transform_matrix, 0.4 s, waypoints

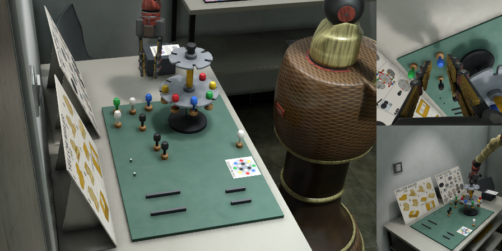R 629 -173 140, 9 25 -97, -91 41 2, 34. Base. Camera 1054 1434 1146, -27 -76 -60, -95 31 4
matrix: -0.398 -0.913 0.086 0.629 -0.880 0.406 0.245 -0.173 -0.259 0.022 -0.966 0.140; gripper: 0.034
base: 0.000 0.000 0.000

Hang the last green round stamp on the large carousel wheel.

matrix: -0.252 -0.966 0.063 0.752 -0.932 0.259 0.252 -0.143 -0.260 0.005 -0.966 0.112
